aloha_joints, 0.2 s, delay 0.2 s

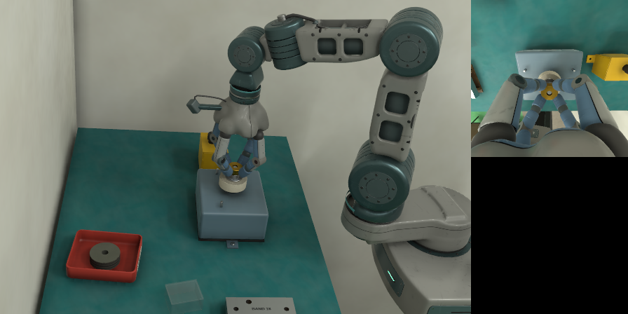R joints -8 35 -5 119 0 66 109, 484 -105 141, 0 0 -100, -72 -69 0, 24, tips 0 -21 156, 21 0 157, 0 22 158, -22 0 157. Torso joints 561. Base. Camera 681 956 870, -15 -82 -55, -99 11 11
[-0.148, 0.610, -0.081, 2.076, 0.003, 1.146, 1.909, 0.15, 0.000, -0.021, 0.156, 0.021, 0.000, 0.157, 0.000, 0.022, 0.158, -0.022, 0.000, 0.157, 0.561, 0.000, 0.000, 0.000]

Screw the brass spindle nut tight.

[-0.225, 0.719, -0.050, 2.042, 0.004, 1.151, 2.463, 0.06, 0.000, 0.005, 0.140, -0.019, 0.000, 0.127, 0.000, -0.022, 0.124, 0.020, 0.000, 0.126, 0.561, 0.000, 0.000, 0.000]
